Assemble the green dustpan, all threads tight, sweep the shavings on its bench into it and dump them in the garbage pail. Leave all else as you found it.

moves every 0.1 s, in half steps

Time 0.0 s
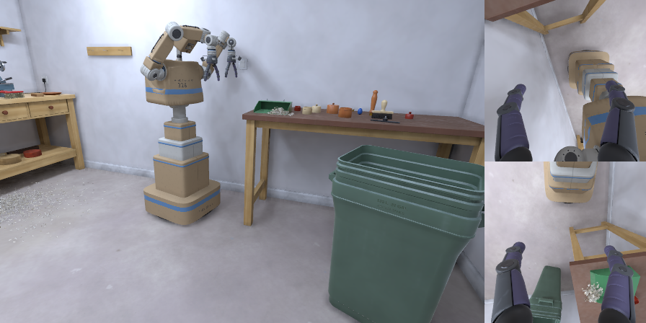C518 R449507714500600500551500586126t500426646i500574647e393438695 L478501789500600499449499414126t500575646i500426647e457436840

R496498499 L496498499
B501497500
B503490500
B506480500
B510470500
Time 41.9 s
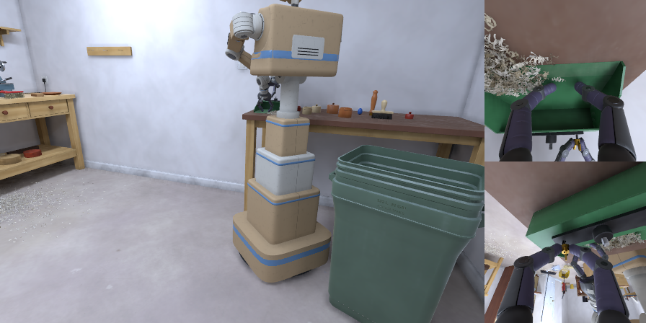C518 R547537748470588463572495431009t500487645i500512646e591456719 L541556716516586548405500532029t500523646i500478646e487464664

Ri500483493e511494506
R503504492501506498500e525484513 Li500499502
R505506491501534498500e569474532
R505506487500564500500e619486542 Li500498502
R506502485500580500500e638514531 Lt500501501
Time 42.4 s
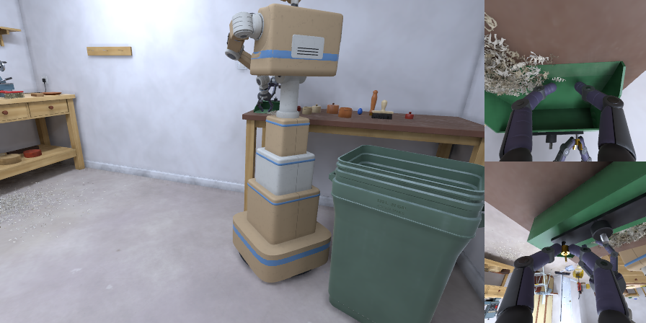C518 R547538748463588472553495415009t500486645i500512646e607451726 L541556716516586548405500532029t500523646i500478646e487464664

R504500489500588500500e620534514
R502500490500594500500i500485494e598534500
R499496491500592500500 Li500497501
R498496493499566502500
R499496497499530502500 Li500496501
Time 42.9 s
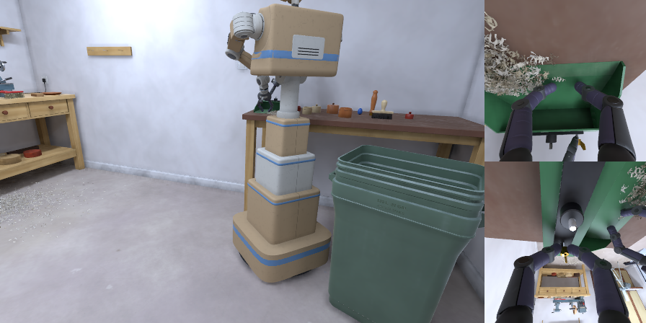C518 R548538747454588505479495402008t500486646i500510646e629458727 L541556716516586548405500532028t500523646i500478647e487464664

Rt500508496i500490496
Rt500505498i500495499 Lt500502500
hold
Rt500504498
R499498497 Li500496502
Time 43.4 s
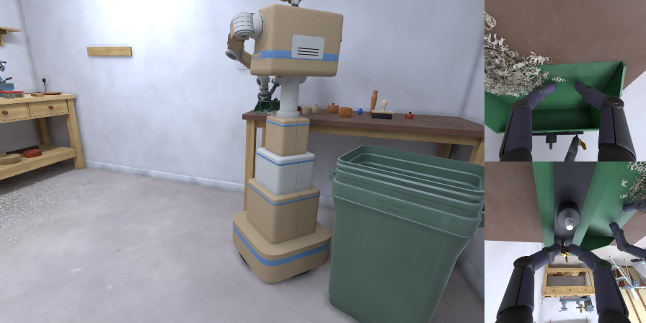C518 R548537747453588507476495403009t500486646i500512647e630458727 L541556716516586548405500532029t500523646i500478646e487464664

R496500499 L498508495t500502501
hold
Ri500493497
Rt500506498i500491496 Li500495502
R499498497t500507498i500490496
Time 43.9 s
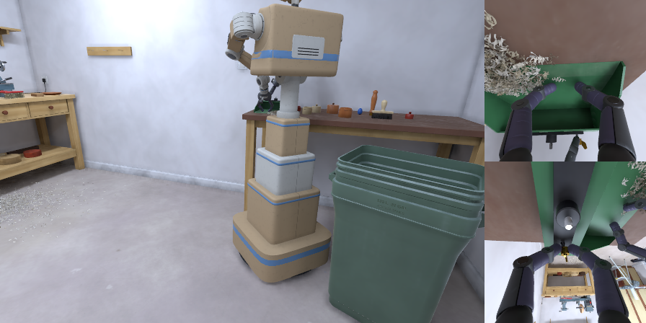C518 R547538747453588507476495403009t500486645i500511646e630458727 L541556716516586548405500532029t500523646i500478646e487464664

hold
R499496497503498499500t500503499i500496499
R499494497503496499500t500499500i500501500 Li500495502
R496486499509482499500t500497500i500503500
R494478498518464496500t500496500i500504500 Lt500503501
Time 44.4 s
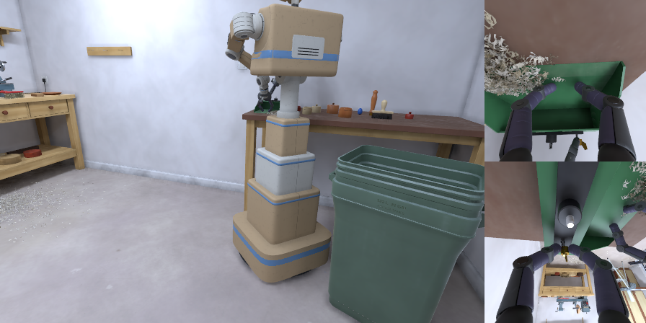C518 R547537747454588507482498402011t500485646i500513646e629457727 L541556716516586548405500532029t500523646i500478646e487464664

R494474498526440482500i500505500 Li500494502
R492476497528420464500
R492482499527408455500i500503500
R494492498521404454500
R496496499515398454500
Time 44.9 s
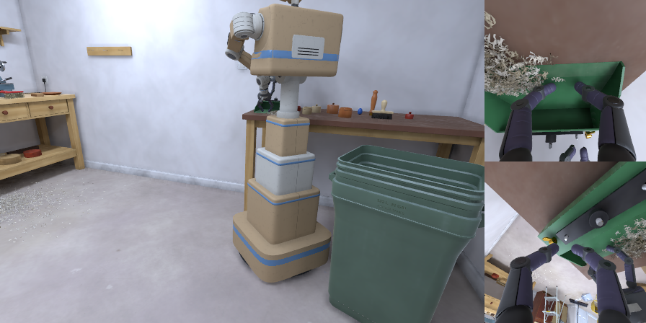C518 R546533747479598502557514419020t500482646i500518647e608445727 L541556716516586548405500532029t500523646i500477646e487464664

R496496499508400456500
R494494498506400472500
R497492497503400491500t500499500
R503496497501398496500 Lt500504502
R504498495501398498500
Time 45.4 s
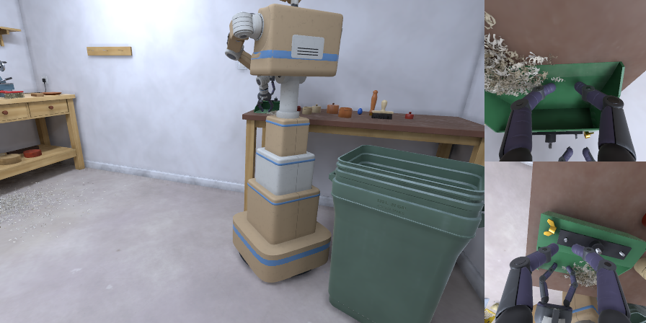C518 R546532747500600500600500500021t500481646i500518647e588439719 L541556716516586548405500531030t500523646i500477647e487464664

R501498496500398500500e494500498
R499498497499400502500
R501498498500398500500e496498500 Lt500504501
R501498496502400501500
R501498496500432500500
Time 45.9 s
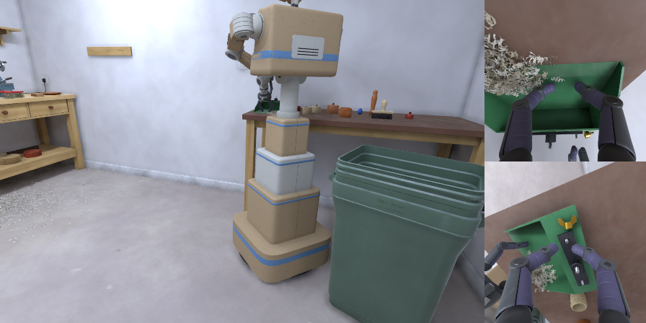C518 R546532747500600500557500582021t500481646i500518647e588436719 L541556716516586548405500531030t500523646i500477647e487464664

R501496496500474500500
hold
R501498498
hold
Rt500503500i500497500 Lt500505501
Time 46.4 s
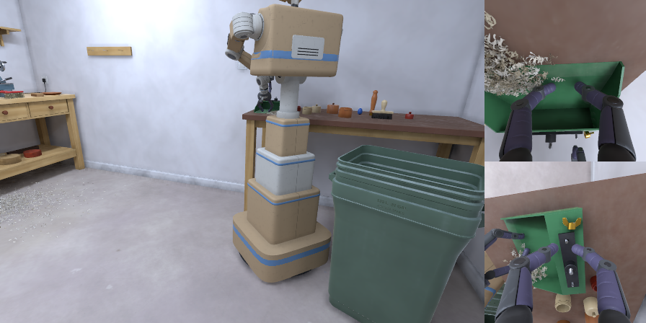C518 R546532747500600500548500588021t500481646i500518647e588436718 L541556716516586548405500531030t500523646i500477647e487464664

R502506494t500504500i500495500 Li500496502
R503518491
R505522491t500504500i500495500
R505518493t500504500i500495500
R502508494t500504500i500495500 Lt500504501
